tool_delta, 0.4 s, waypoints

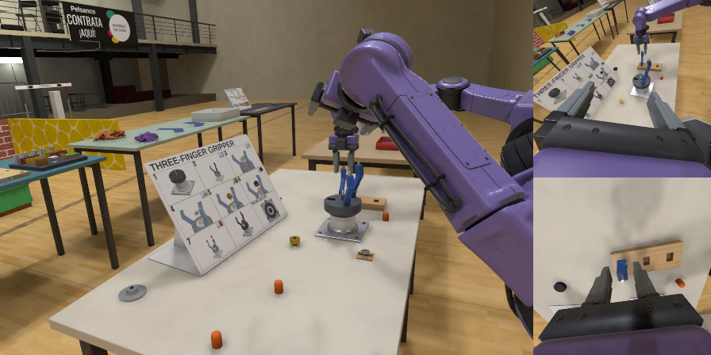R 252 348 1226, -2 100 -4, 90 0 -43, 39. L 132 90 682, -5 40 91, 91 39 -12, 94. Base. Camera 1242, -2 28 96, 100 5 0

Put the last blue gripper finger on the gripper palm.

R500500507501500500500 L500500500
